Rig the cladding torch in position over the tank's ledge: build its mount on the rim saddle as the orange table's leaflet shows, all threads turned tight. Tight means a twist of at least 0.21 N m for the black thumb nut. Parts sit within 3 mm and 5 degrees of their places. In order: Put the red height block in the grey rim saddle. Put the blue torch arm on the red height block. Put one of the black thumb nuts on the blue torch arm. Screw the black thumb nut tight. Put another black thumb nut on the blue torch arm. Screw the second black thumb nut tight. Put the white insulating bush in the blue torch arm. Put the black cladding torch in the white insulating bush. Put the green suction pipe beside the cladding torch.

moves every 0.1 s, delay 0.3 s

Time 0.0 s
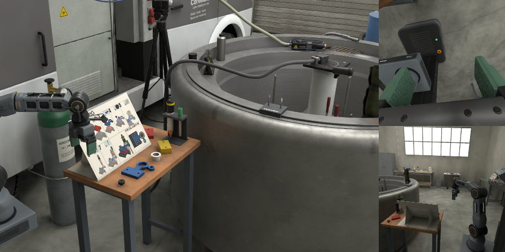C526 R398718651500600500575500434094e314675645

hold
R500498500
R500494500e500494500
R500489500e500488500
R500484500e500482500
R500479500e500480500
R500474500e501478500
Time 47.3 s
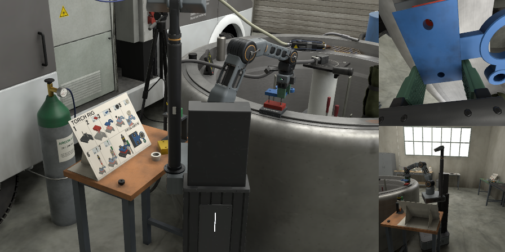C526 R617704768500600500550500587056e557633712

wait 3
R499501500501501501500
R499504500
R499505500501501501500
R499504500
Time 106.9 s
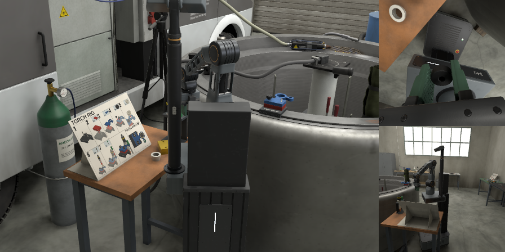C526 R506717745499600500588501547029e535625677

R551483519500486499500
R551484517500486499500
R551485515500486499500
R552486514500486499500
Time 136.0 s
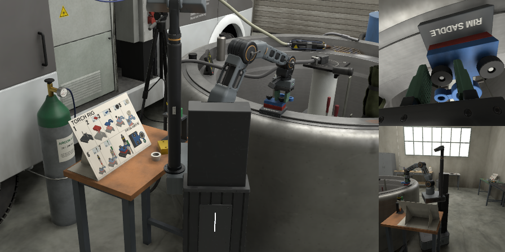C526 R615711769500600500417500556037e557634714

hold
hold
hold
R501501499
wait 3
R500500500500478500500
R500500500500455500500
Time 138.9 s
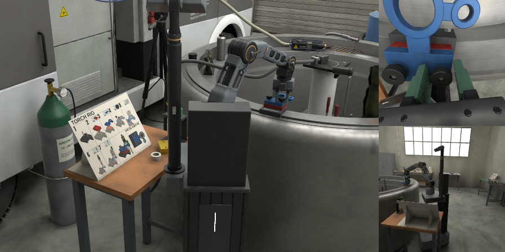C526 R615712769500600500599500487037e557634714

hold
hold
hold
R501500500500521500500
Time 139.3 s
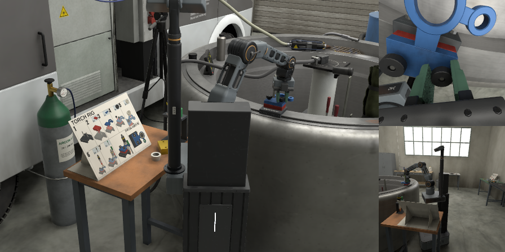C526 R615712769500600501600500496028e557634714

R501500500500543500500
R501500500500553500500
R501500500500553500500
R501500500501554500500
R501500500501553500500
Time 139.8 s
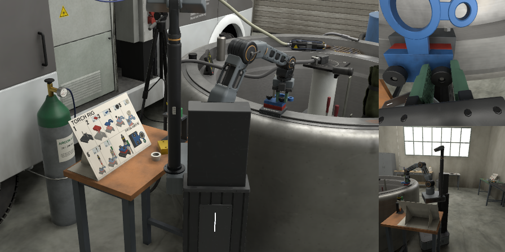C526 R615712769500600500581500441028e557634714

R501500500500553500500
R501500500500553500500
R501500500500554500500
R501500500500554500500
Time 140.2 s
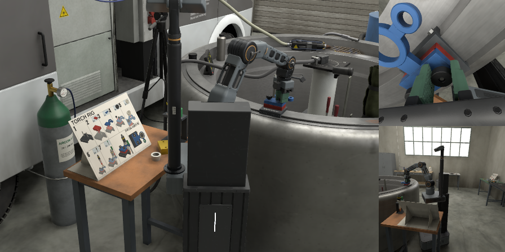C526 R615712769500600500526500403028e557634714

R501500500500554500500
R501500500500551499500
R501500500500544499500
R501500500500534499500
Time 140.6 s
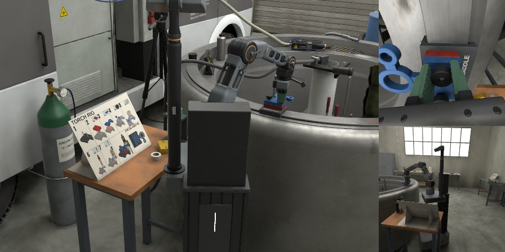C526 R615712769500600500451500413028e557634714

R501500500500530500500
R501500500501529500500
R501500500500529499500
R501500500500527499500
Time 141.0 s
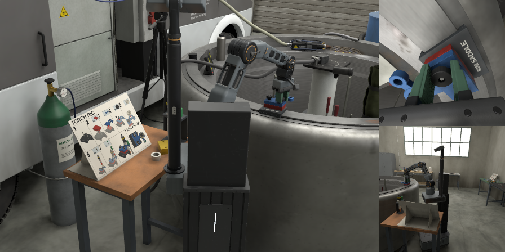C526 R615712769500600500413500451028e557634714

R501500500500518500500
hold
hold
R500500500500500500500
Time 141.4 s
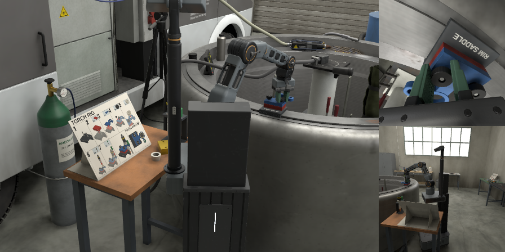C526 R615712769500600500401500484029e557634714

hold
hold
hold
R500500500500500500513
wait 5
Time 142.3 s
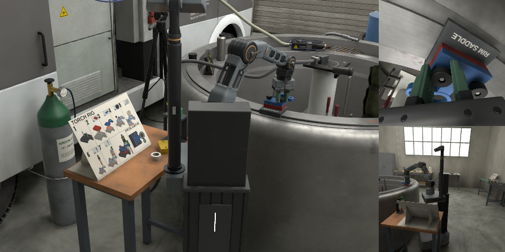C526 R615712768500600500401500485028e557634714

hold
R500492500
R500482500
R489472499501495499500
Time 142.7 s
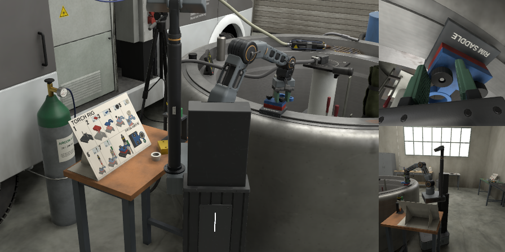C526 R615712768500600500401500485041e557634714

R474468497500488500524
R457477495500484500500
R448492495500482500500
R444504494500481500500
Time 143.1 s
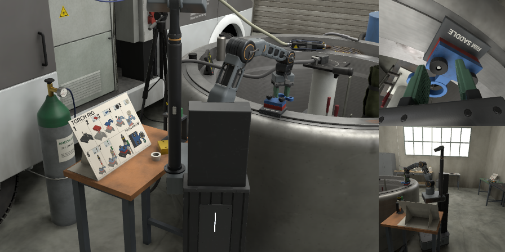C526 R608700767501600500403501474041e552631710

R443509493500481501500
R444513493500482501500
R444516494499482501500
R444518494499482500500
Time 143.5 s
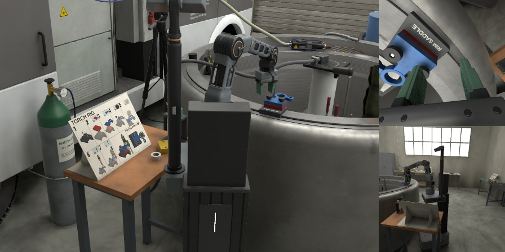C526 R588701764501600501412501452063e539626700

R445519494500482500500
R446520493500482501500
R447521493500482501500
R447522494500481501500
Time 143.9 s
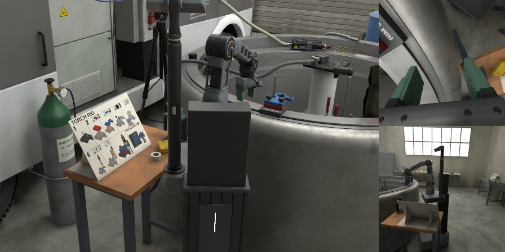C526 R565708761501600500428501431065e531624690

R446523493500481501500
R447524493500482501500
R447525493500482501500
R447525493500482501500
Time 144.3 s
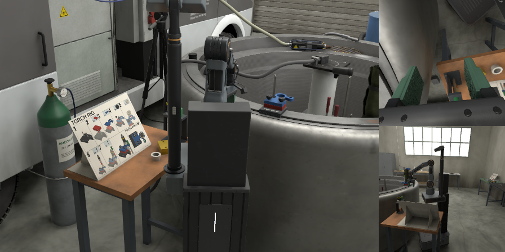C526 R542717757501600500449501414065e530624685

R447526493500482501500
R448526494500482501500
R448527494500481501500
R448528494500481501500
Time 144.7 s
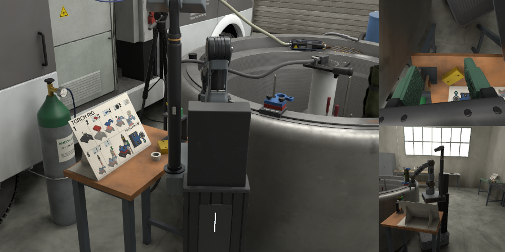C526 R520728753501600500473501404065e530624688

R449529494500482501500
R450529494500482501500
R450530494500482501500
R450531495500482502500
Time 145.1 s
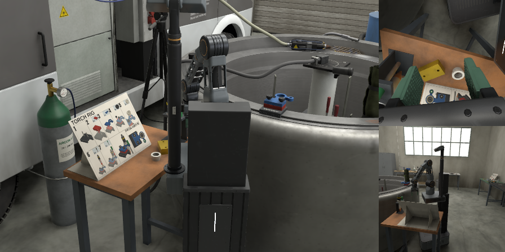C526 R499739750501600501500501400065e524625700

R451533495499482502500
R454535495500482501500
R456536495500482501500
R465533496500485501500
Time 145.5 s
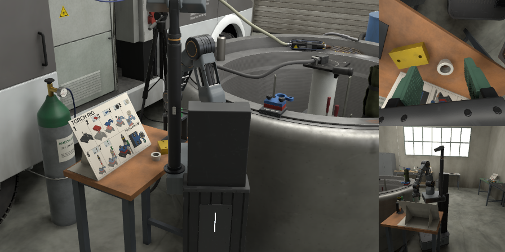C526 R479752747500600500526500403065e509631712

R476528497500489501500
R488519498500493501500
R495510499500496501500
hold
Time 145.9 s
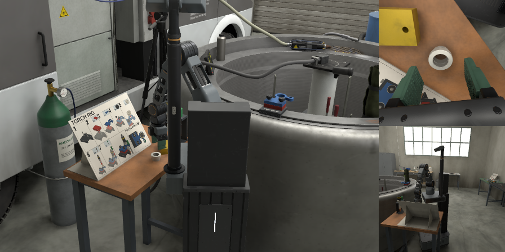C526 R464766744500600500546500411065e494641719

hold
R499507501
R499515502
R499519501499501499500
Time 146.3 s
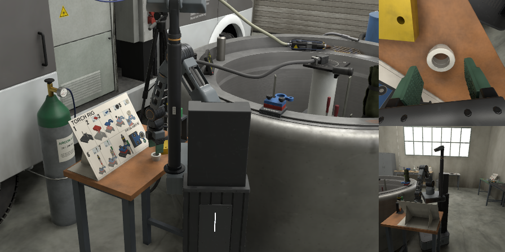C526 R463768744499600500549501413065e492642720

R499517500
R500514500500500500500
R500510500
R500505500
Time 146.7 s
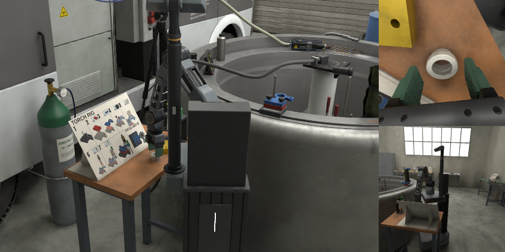C526 R462775744500600499549499413065e488647724

R500501500
hold
R501500500500500500460
R500500500500500500460
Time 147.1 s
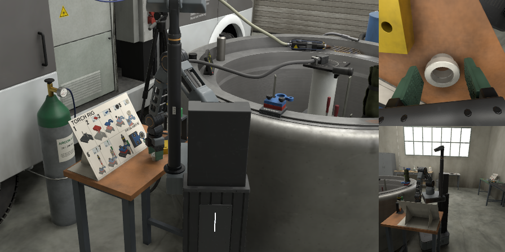C526 R462778744500600500549500413065e486649725

R500500500500500500460
hold
R500500500500500500460
R500500500500500500460
R500500500500500500490
R500500500500500500490
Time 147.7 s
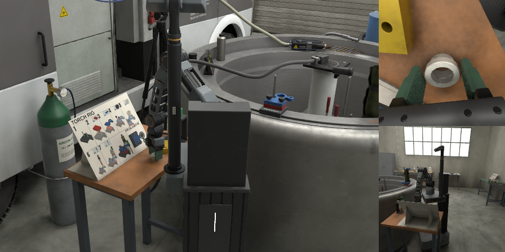C526 R462778744500600500549500413050e486649725

R500498500500500500490
R500494500
R501487500
R501479500
R500479500
